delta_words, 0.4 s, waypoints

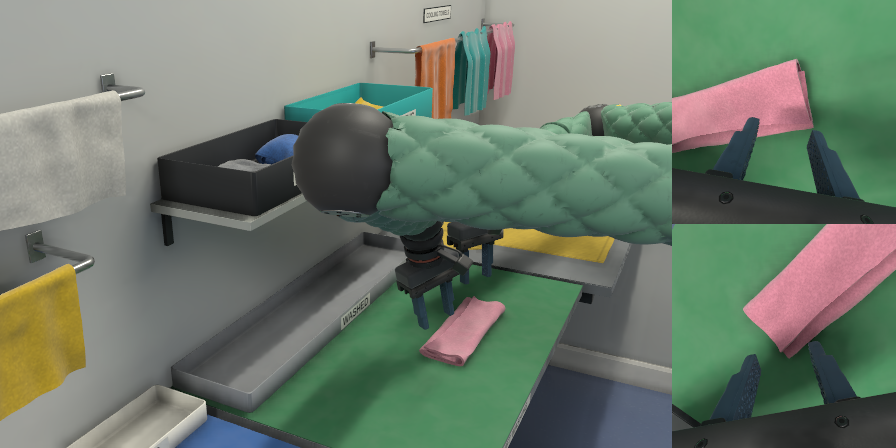R 285 601 1326, 6 100 -2, -87 5 -48, 48. L 177 600 1145, 19 97 11, -85 22 -49, 48. Base. Camera 684, 0 34 94, 100 1 0

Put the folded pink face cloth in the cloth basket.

R right 15 down 9 near 9 tipnear 6 ccw 23 tipleft 9 L right 15 down 9 near 7 tipnear 1 ccw 23 tipleft 1 B500500500
